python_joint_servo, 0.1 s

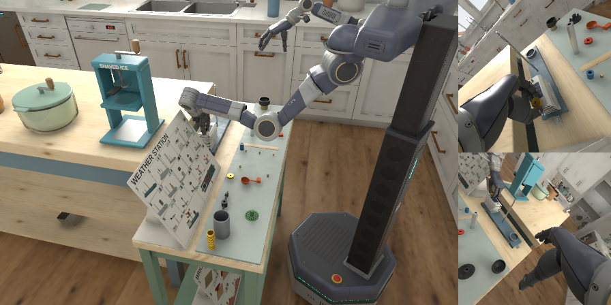R joints 41 74 -64 81 86 -68 -22, 585 -115 1117, 10 14 -99, 57 80 17, 96, tips 15 -12 123, 21 106 124, 4 106 125, -13 107 122, -28 104 102. L joints 45 50 -28 52 57 -89 -77, 553 383 917, 0 0 -100, -57 82 0, 17, tips 16 -31 124, 24 -63 125, 6 -62 125, -10 -42 56, -22 -42 50. Torso joints 658. Base. Camera -356 1167 1705, 56 -57 -61, -73 -69 -2
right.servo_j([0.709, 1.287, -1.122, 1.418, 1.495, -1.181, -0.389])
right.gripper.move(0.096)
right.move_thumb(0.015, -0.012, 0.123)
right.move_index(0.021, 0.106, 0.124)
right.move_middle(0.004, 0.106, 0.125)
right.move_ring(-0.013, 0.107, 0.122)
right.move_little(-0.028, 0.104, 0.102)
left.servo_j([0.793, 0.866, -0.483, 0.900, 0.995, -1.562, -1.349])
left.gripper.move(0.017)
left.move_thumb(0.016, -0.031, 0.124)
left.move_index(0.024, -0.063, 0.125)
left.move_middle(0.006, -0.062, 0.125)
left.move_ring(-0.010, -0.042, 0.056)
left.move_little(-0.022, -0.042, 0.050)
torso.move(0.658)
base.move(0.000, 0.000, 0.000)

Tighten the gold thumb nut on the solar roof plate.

left.servo_j([0.792, 0.867, -0.482, 0.901, 0.993, -1.563, -1.345])
left.gripper.move(0.002)
left.move_thumb(0.015, -0.043, 0.120)
left.move_index(0.023, -0.056, 0.123)
left.move_middle(0.006, -0.057, 0.123)
left.move_ring(-0.011, -0.043, 0.056)
